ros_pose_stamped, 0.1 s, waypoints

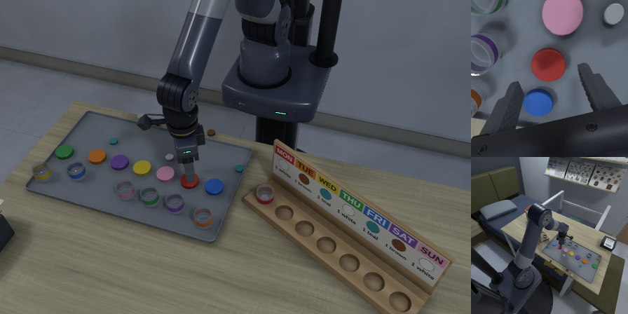R 489 -57 62, 1 1 -100, -85 -53 -1, 64. Base. Camera 1118 302 871, -63 -24 -74, -34 94 -1
pose: {position: {x: 0.4888, y: -0.0567, z: 0.0621}, orientation: {x: -0.876, y: 0.483, z: -0.001, w: 0.004}}
gripper: {position: 0.0641}
base: {forward: 0.0000, left: 0.0000, turn_left: 0.000}

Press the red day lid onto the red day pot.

pose: {position: {x: 0.4890, y: -0.0563, z: 0.0578}, orientation: {x: -0.876, y: 0.483, z: -0.001, w: 0.004}}
base: {forward: 0.0001, left: -0.0002, turn_left: 0.000}
